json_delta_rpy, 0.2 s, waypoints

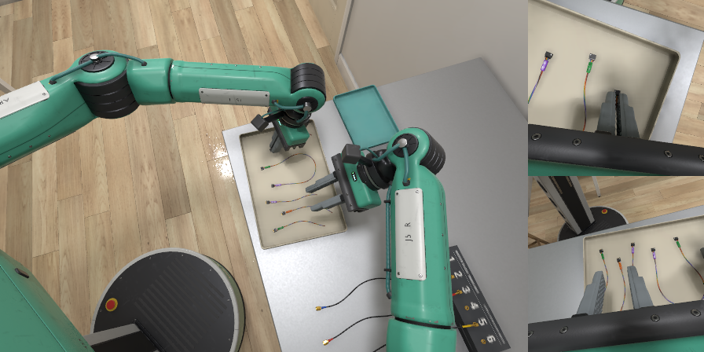R 577 -203 92, -58 46 -67, 61 79 0, 30. L 645 -38 19, -29 16 -94, 48 88 1, 4. Camera 401 -262 685, 23 27 -93, 65 -76 -6

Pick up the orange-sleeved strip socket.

{"right": {"position": {"x": 0.3, "y": 0.0, "z": -0.1}}, "left": {"position": {"x": 0.6, "y": 0.9, "z": 9.9}, "rotation": {"roll": -0.2, "pitch": 0.0, "yaw": 0.0}, "grip": 0.00}}
